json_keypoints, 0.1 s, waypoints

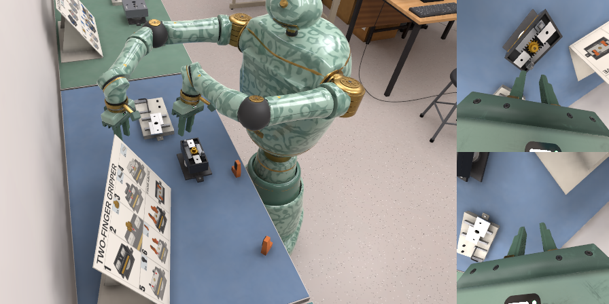R 597 -197 153, 0 1 -100, 91 41 0, 28. L 406 -111 141, 20 3 -98, 96 21 20, 28. Base. Camera 958 706 1040, -48 -51 -71, -77 63 7
{"right": {"points": [596.4, -197.8, 272.9, 574.6, -206.9, 152.8, 618.6, -186.9, 153.0]}, "left": {"points": [382.2, -115.2, 258.1, 429.5, -106.1, 145.5, 383.4, -116.1, 135.7]}, "base": [0.0, 0.0, 0.000]}

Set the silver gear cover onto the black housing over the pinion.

{"right": {"points": [596.8, -198.5, 272.5, 575.3, -206.9, 152.3, 619.2, -186.7, 152.7]}, "left": {"points": [373.8, -108.1, 262.7, 429.2, -117.3, 153.9, 383.3, -110.4, 140.6]}, "base": [0.2, -0.4, 0.000]}
